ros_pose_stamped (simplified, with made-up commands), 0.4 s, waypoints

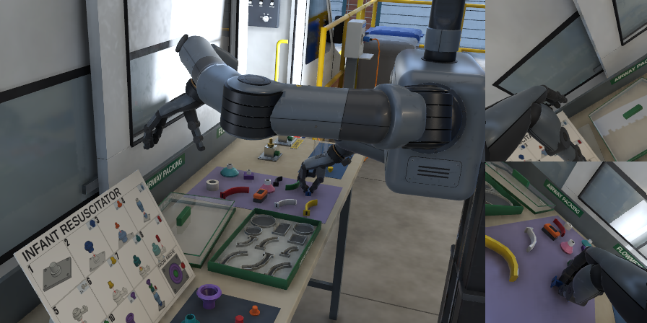R 334 -541 871, 12 -2 -99, 99 -4 12, 0, tips 17 38 123, 24 55 125, 6 54 124, -13 40 63. L 606 -8 1181, 0 0 -100, -100 0 0, 96, tips 17 13 122, 29 -106 123, 6 -107 125, -18 -107 121. Camera 185 1162 1624, 20 -91 -37, -97 -23 3
right_pose: {position: {x: 0.3338, y: -0.5408, z: 0.8709}, orientation: {x: 0.721, y: 0.690, z: 0.039, w: 0.049}}
right_gripper: {position: 0.0002}
right_thumb: {thumb_x: 0.0168, thumb_y: 0.0381, thumb_z: 0.1231}
right_index: {index_x: 0.0242, index_y: 0.0555, index_z: 0.1246}
right_middle: {middle_x: 0.0056, middle_y: 0.0541, middle_z: 0.1241}
right_ring: {ring_x: -0.0132, ring_y: 0.0403, ring_z: 0.0632}
left_pose: {position: {x: 0.6063, y: -0.0077, z: 1.1812}, orientation: {x: 0.707, y: -0.707, z: 0.000, w: 0.000}}
left_gripper: {position: 0.0960}
left_thumb: {thumb_x: 0.0169, thumb_y: 0.0126, thumb_z: 0.1220}
left_index: {index_x: 0.0291, index_y: -0.1060, index_z: 0.1235}
left_middle: {middle_x: 0.0056, middle_y: -0.1069, middle_z: 0.1246}
left_ring: {ring_x: -0.0180, ring_y: -0.1070, ring_z: 0.1210}

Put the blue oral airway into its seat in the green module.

right_pose: {position: {x: 0.3341, y: -0.5366, z: 0.8889}, orientation: {x: 0.721, y: 0.690, z: 0.038, w: 0.047}}
right_gripper: {position: 0.0000}
right_thumb: {thumb_x: 0.0187, thumb_y: 0.0526, thumb_z: 0.1180}
right_index: {index_x: 0.0233, index_y: 0.0475, index_z: 0.1215}
right_middle: {middle_x: 0.0056, middle_y: 0.0479, middle_z: 0.1212}
right_ring: {ring_x: -0.0132, ring_y: 0.0408, ring_z: 0.0587}
left_pose: {position: {x: 0.6063, y: -0.0075, z: 1.1812}, orientation: {x: 0.707, y: -0.707, z: 0.000, w: 0.000}}
